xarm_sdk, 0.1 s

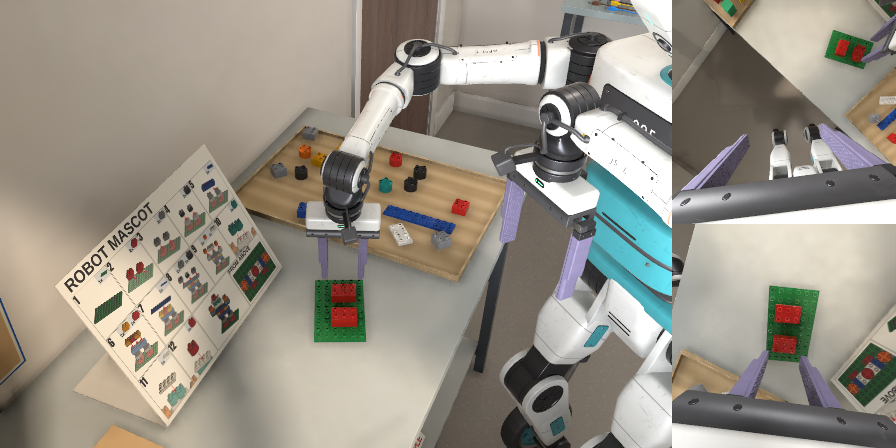R 540 -251 68, -7 -15 -99, 89 -45 1, 56. L 368 61 277, 0 0 -100, 0 -100 0, 128. Base. Camera 977 673 1001, -32 -71 -63, -91 42 0
right.set_servo_cartesian([540.1, -250.7, 68.1, 179.6, 9.4, 63.0])
right.set_gripper_position(375)
left.set_servo_cartesian([368.2, 60.5, 276.8, 179.9, 0.0, 0.1])
left.set_gripper_position(850)
base.move(0.0, 0.0, 0.0)

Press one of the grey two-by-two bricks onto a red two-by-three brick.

right.set_servo_cartesian([523.1, -293.0, 83.8, 179.7, 7.9, 57.0])
left.set_servo_cartesian([368.2, 60.3, 276.7, 180.0, 0.0, 0.1])
